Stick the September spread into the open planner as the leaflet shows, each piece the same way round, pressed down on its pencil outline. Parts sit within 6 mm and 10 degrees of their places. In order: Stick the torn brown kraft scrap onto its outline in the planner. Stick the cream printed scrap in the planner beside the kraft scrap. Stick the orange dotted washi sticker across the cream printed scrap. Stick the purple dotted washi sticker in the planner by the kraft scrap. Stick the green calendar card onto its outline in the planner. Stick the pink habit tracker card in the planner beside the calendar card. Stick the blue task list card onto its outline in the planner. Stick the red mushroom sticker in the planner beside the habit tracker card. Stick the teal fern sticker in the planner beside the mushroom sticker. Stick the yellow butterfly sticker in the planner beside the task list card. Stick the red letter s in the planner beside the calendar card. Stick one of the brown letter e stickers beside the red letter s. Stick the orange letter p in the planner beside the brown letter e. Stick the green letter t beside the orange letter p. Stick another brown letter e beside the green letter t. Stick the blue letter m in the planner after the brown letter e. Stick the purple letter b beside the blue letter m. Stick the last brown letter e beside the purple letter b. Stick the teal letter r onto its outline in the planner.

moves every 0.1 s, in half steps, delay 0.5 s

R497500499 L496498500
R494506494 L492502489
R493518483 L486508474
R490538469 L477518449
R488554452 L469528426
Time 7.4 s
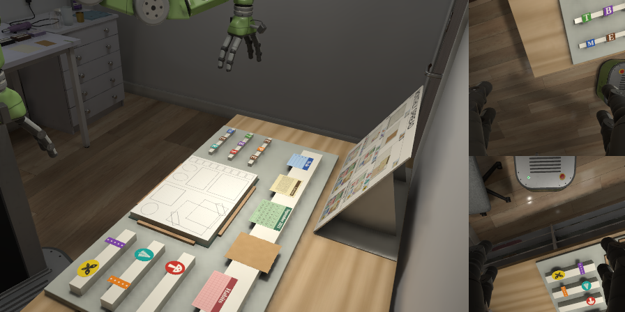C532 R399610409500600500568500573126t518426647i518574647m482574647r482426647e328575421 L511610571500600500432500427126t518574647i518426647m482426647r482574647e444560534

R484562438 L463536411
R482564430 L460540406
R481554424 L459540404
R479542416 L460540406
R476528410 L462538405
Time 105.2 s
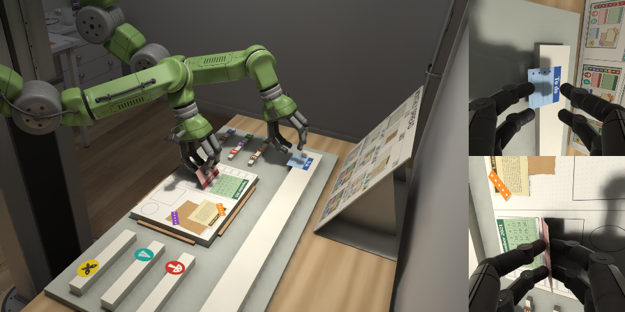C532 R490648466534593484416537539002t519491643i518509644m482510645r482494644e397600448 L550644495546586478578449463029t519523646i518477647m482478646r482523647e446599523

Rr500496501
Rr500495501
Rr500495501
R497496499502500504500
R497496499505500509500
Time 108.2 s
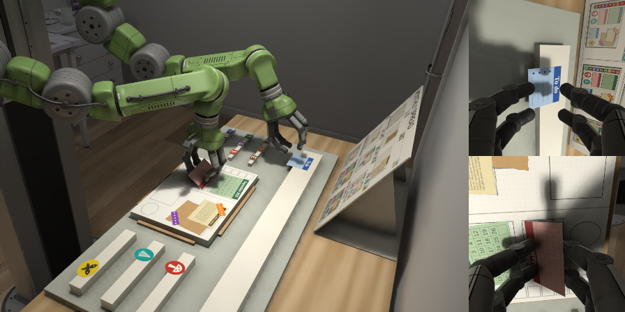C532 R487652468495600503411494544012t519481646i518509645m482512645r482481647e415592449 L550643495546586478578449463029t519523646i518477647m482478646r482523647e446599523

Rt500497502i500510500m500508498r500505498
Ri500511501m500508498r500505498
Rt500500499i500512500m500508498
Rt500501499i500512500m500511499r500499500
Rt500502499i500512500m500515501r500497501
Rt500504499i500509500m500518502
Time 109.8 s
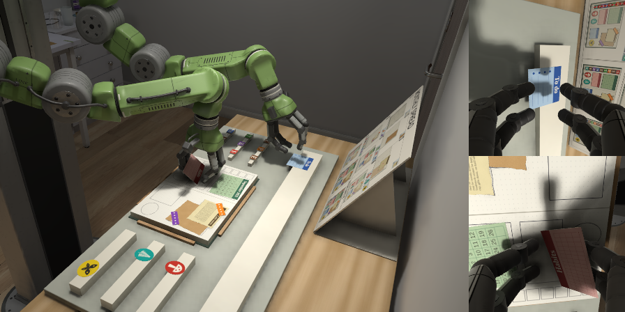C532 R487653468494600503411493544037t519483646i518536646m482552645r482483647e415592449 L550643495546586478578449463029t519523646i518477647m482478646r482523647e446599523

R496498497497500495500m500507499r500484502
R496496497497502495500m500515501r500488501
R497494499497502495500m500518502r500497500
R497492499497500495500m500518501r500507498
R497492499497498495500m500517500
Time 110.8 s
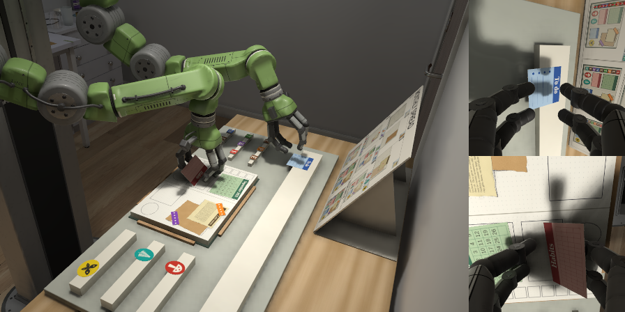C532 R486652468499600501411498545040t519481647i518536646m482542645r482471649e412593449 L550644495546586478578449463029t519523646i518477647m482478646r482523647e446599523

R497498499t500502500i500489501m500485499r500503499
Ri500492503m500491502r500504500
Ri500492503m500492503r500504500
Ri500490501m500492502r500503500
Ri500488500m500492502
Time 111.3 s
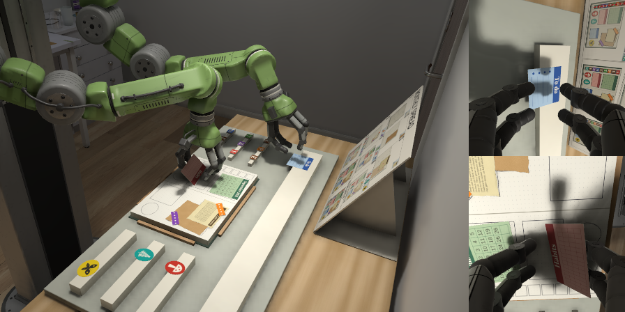C532 R487651468500600500410500544040t519481647i518536646m482541646r482477647e412593449 L550644495546586478578449463029t519523646i518477647m482478646r482523647e446599523

Ri500487499m500492502
Ri500488499m500492502
Ri500492499m500490500
Rm500486497
Rm500483493
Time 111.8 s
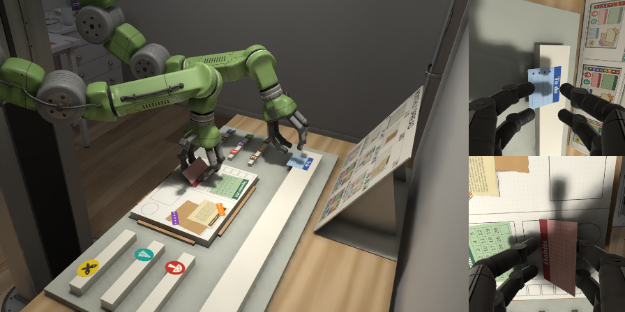C532 R486651468500600500410500544029t519482646i518527648m482525648r482481647e412593449 L550643495546586478578449463029t519523646i518477647m482478646r482523647e446599523

Rm500488494
Rm500497496
Rm500505499r500501500
Rt499500500m500509500r500502500
Rm500512502
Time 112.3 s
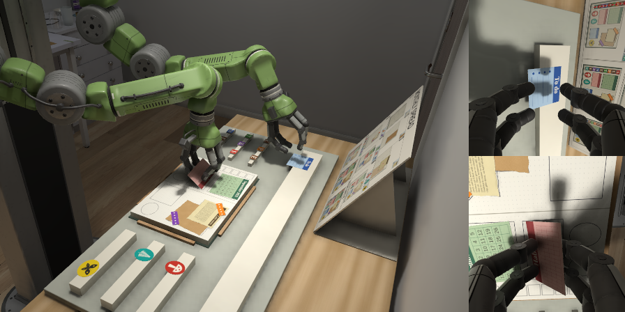C532 R487651468500600500410500544014t519482647i518512647m482514649r482481647e412593449 L550644495546586478578449463029t519523646i518477647m482478646r482523647e446599523

Rm500515504r500501500
Rm500513505r500499500
Rt501500500m500506503r500499500
Rm500498502
Rm500492499
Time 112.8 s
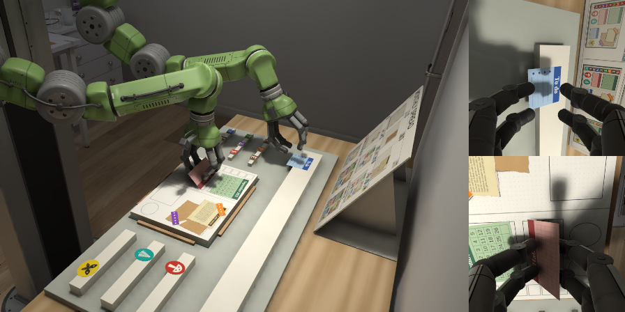C532 R486651468500600500410500544013t519482647i518511647m482507644r482482647e412593449 L550644495546586478578449463029t519523646i518477647m482478646r482523647e446599523

Rm500491498
hold
hold
hold
hold
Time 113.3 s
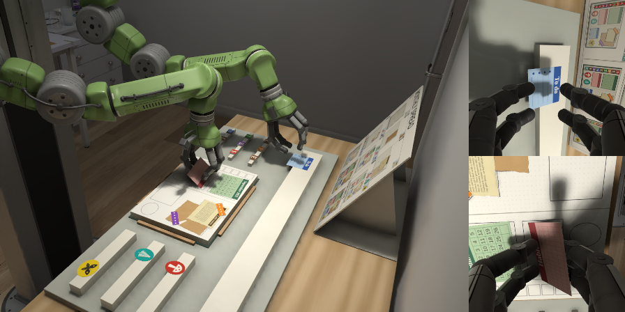C532 R486651468500600500410500544013t518482647i518511647m482521649r482482647e412593449 L550644495546586478578449463029t519523646i518477647m482478646r482523647e446599523

Rt500508500m500499500r500508500
hold
hold
hold
Rt499502500i500500499r500503500
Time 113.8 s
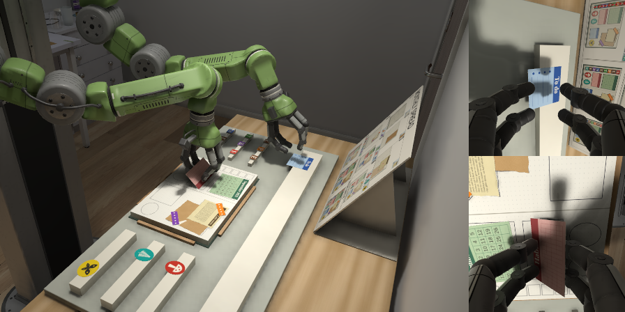C532 R487651468500600500410500544013t519482647i518511647m482512647r482482647e412593449 L550644495546586478578449463029t519523646i518477647m482478646r482523647e446599523

Rt499503500i500499499m500499499r500504499
Rt499504499i500499498r500506498
Rm500498498
Ri500498499m500497499r500506498
Rt501501499i500497500m500496499r500504498
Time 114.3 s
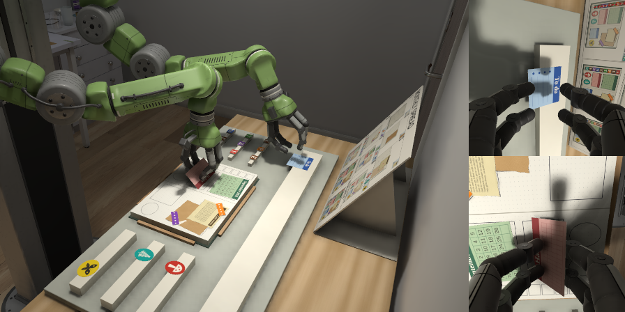C532 R487651468500600500410500544006t519489647i518512647m482512647r482489647e412593449 L550644495546586478578449463029t519523646i518477647m482478646r482523647e446599523

hold
hold
R502500499501500502500
R505502497503500505500
R507502496503500505500
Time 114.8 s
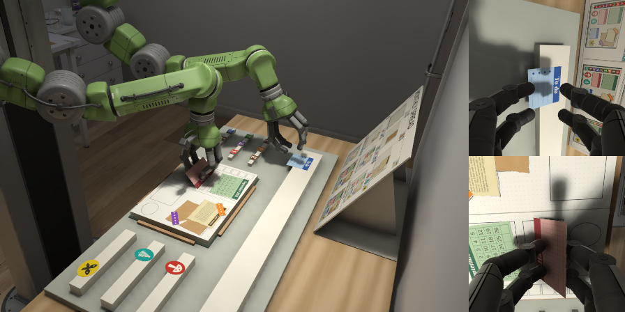C532 R487651468500600500410500544004t518492646i518512646m482512646r482492646e412593449 L550644495546586478578449463029t519523646i518477647m482478646r482523647e446599523

R510502497503502505500t500497501i500501500m500501500r500496502
R510504497503502505500t499495502i500502501m500501501r500492504
R507504496503500505500m500502501r500489504
R504506498t500499501i500501500r500495502
R500508500t500502499r500501499
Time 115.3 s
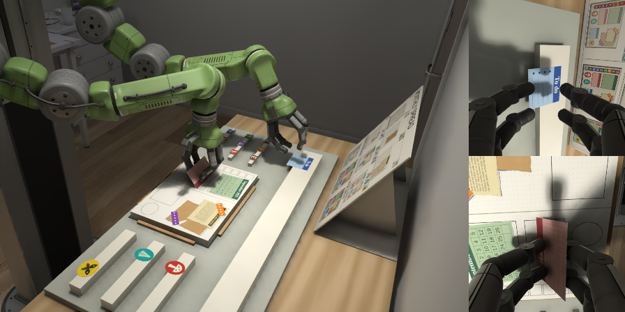C532 R487651468498600501410497544002t519492646i518511646m482511646r482494645e413592449 L550643495546586478578449463029t519523646i518477647m482478646r482523647e446599523

R496508500i500499499m500499500r500505498
Rt500504498i500498499r500508497
Rt501504499i500497500r500510497
Rt501505499i500496500m500498499r500511497
Ri500508500m500509500r500510497
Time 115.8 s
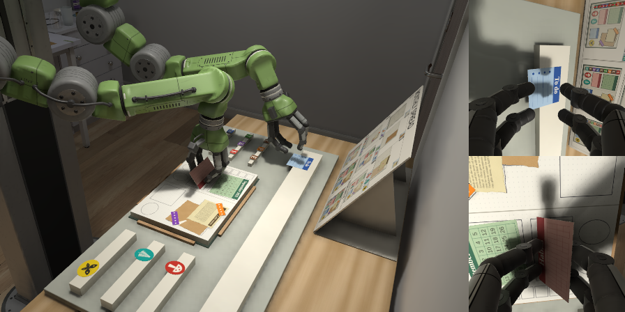C532 R490653467494600503411493545008t518488648i518512647m482512647r482485648e418591449 L550644495546586478578449463029t519523646i518477647m482478646r482523647e446599523

Rt500500501i500510500m500511500r500506498
Rt500497501i500508498r500499500
Rt499493502i500511500m500512500r500493502
Rt499490503i500513501m500514501
Rt498487504i500515502m500514501r500494502
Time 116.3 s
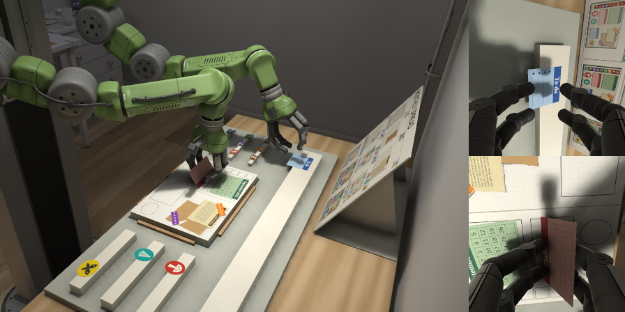C532 R490653467494600503411493545002t519493646i518511647m482512647r482493646e418591449 L550644495546586478578449463029t519523646i518477647m482478646r482523647e446599523

Rt498486504i500514501m500514500
Rt499487504i500511500m500509500
Rt500490503
Rt501494503m500502500
Rt502498502
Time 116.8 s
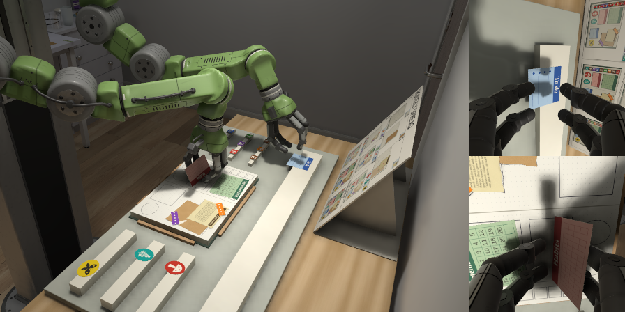C532 R489653468494600503411493545016t518492646i518524646m482527647r482494646e418591449 L550643495546586478578449463029t519523646i518477647m482478646r482523647e446599523

Rt503501501
Rt503504500
Rt503505499
Rt501505498
Rt499503498
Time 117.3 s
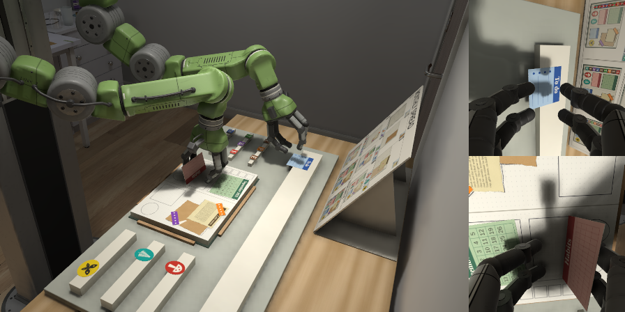C532 R490653468494600503411493545035t518487647i518539647m482540648r482491647e418591449 L550643495546586478578449463029t519523646i518477647m482478646r482523647e446599523

Rt497499499
R497500499t497496501
R497496499r500499501
Rt500497501r500498501
R497496499r500499501
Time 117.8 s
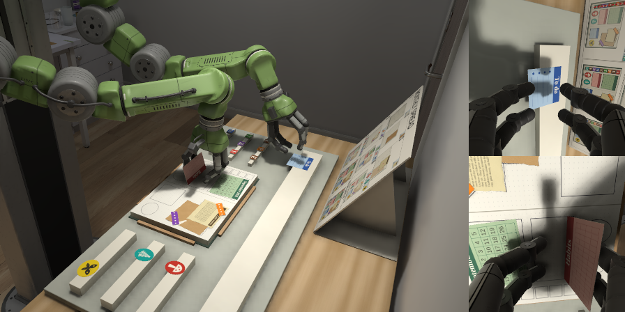C532 R490653467494600503411493544029t521494646i518539647m482540648r482491646e418591449 L550644495546586478578449463029t519523646i518477647m482478646r482523647e446599523

Rt501500500i500501500m500500499
Rr500501500
Rt500502500i500497500m500497499r500501499
Rt500516491i500493499m500493499
Rt500516491i500493500m500493500
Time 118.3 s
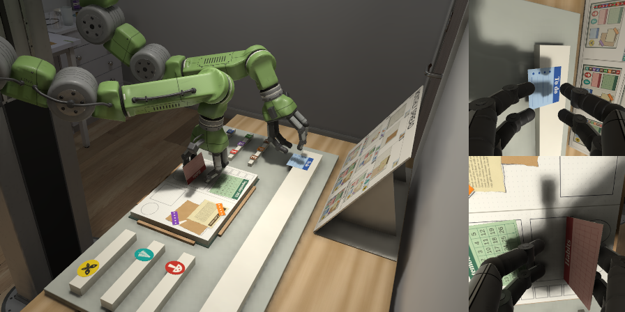C532 R490653467494600503411493545033t518491646i518539647m482540648r482490647e418591449 L550644495546586478578449463029t519523646i518477647m482478646r482523647e446599523

Rt500514492
hold
hold
Rt500501499
hold
Rt500501499
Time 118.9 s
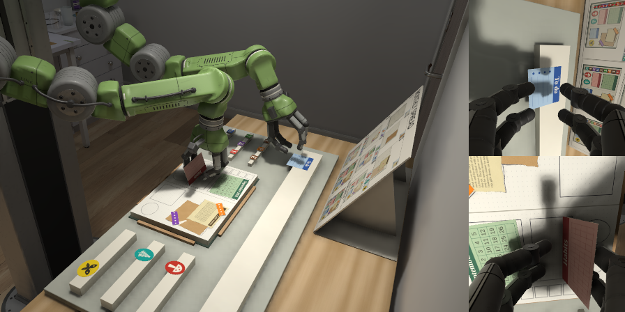C532 R490653467494600503411493545021t518499643i518536646m482537646r482490647e418591449 L550644495546586478578449463029t519523646i518477647m482478646r482523647e446599523

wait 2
Rt500499501i500494500m500494500
hold
Rt500499500i500494500m500494500
Rt500500498i500494500m500494500
Ri500494500m500495500
Rt500501498i500494500
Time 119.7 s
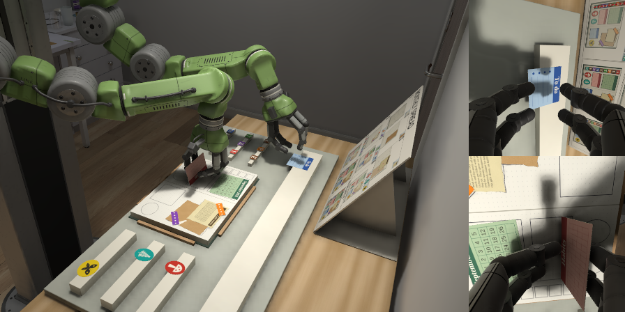C532 R490653467494600503411493545008t519509636i518533647m482533647r482490646e418591449 L550644495546586478578449463029t519523646i518477647m482478646r482523647e446599523

Rt500502497i500495500
Rt500502498
Rt500501500
Rt500499502
Rt500498503
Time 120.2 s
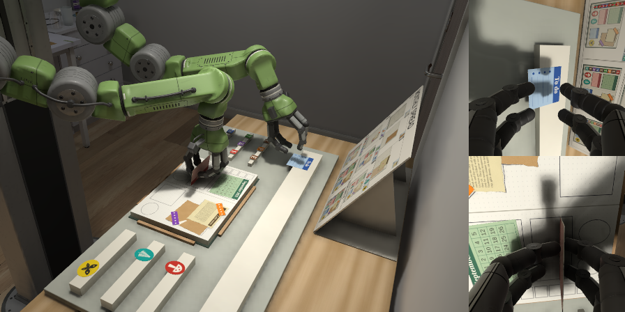C532 R490653467494600503411493545000t519508635i518524647m482525647r482490646e418591449 L550644495546586478578449463029t519523646i518477647m482478646r482523647e446599523

hold
Rt500499499i500498499
R496498500509494495500t500495501i500497499
R496496500518488490500t500494501i500496498
R496494500521486489500t500494501
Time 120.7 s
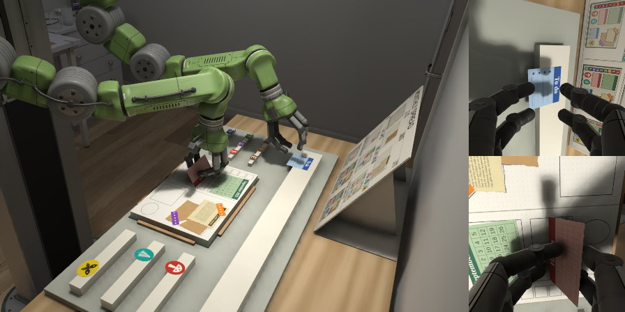C532 R490653467494600503411493545000t518510634i518520647m482523647r482490646e418591449 L550644495546586478578449463029t519523646i518477647m482478646r482523647e446599523

R495494498521486489500t500501500i500501500
R495494498521486489500t500504501i500502501
R496494500524486489500
R496496500524486489500
R496498497521486489500
